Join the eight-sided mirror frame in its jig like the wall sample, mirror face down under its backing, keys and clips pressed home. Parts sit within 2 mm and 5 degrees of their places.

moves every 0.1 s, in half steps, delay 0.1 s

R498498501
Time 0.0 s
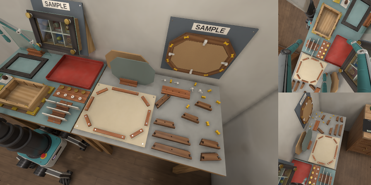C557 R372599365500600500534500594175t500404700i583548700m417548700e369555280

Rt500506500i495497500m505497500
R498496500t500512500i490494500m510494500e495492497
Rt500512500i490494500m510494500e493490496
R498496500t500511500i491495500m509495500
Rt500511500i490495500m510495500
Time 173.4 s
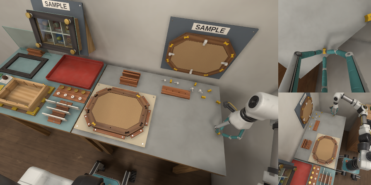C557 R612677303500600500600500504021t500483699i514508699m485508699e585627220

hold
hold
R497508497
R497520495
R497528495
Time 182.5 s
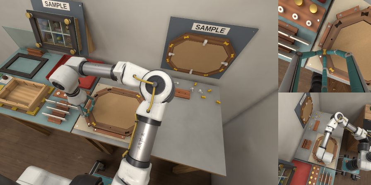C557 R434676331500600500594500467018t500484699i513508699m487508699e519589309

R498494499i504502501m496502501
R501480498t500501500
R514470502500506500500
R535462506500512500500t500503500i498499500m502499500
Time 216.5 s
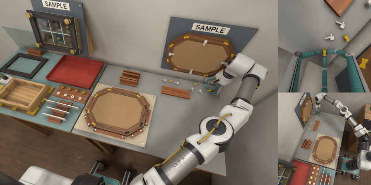C557 R621682372505598519511480597022t500483700i515509699m485508700e568618282

Rt500505500i496498500m504498500
Rt500505500i496498500m504497500
Rt500505500i496498500m504497500
Rt500505500i496497500m504497500
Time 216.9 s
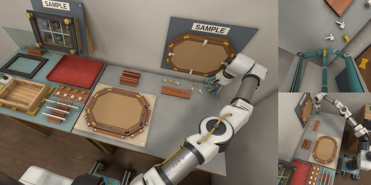C557 R621682372505598519511480597010t500490700i510506700m490506700e568618282

Rt500503499i497498499m504498499
Rt500507497i491495496m509495496
Rt500511495i486492493m514492493
Rt500511495i485491493m515491493
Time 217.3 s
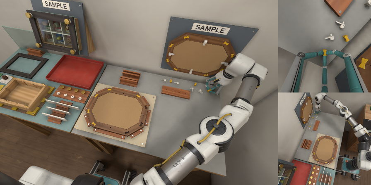C557 R621682372505598519511480597007t500491699i509505700m491505700e568618282

Rt500507497i490494496m509494496
Ri491494496
R489490491500496500500
R480476483500488497500
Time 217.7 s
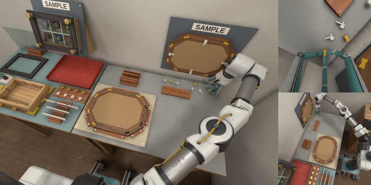C557 R621682372505598519511480597006t500491699i508505699m492505699e568618282

R460456466497472495500
R437434444492452491500e530448425
R410432423489432488500e536444402
R387446404486412485500e541462388
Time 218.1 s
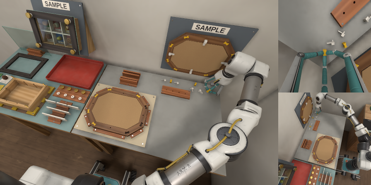C557 R615675367505598518494482598006t500491699i509505699m492505699e572612274

R372466394485400487500t500508497i489493495m511494495e542490386
R367482391483394486500t500510497i488492495m512493495e537506392
R367490394482390487500t500511496i486492494m514492494e528512411
R364494397483390489500e522514424
